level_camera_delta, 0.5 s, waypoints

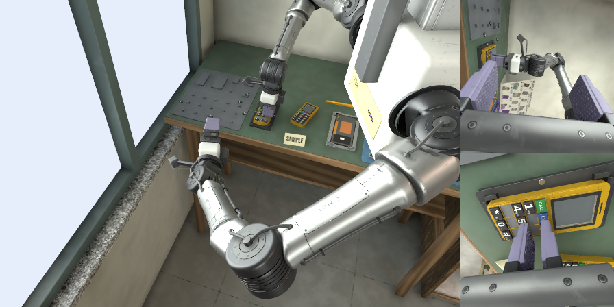R 152 887 1014, 0 100 0, 33 0 94, 13. L -39 742 740, 9 0 100, 0 -100 0, 94. Base. Camera 1787, 1 74 67, 100 -1 0

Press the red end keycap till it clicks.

R500504500500502500500 L500499500500499500500 B500500500
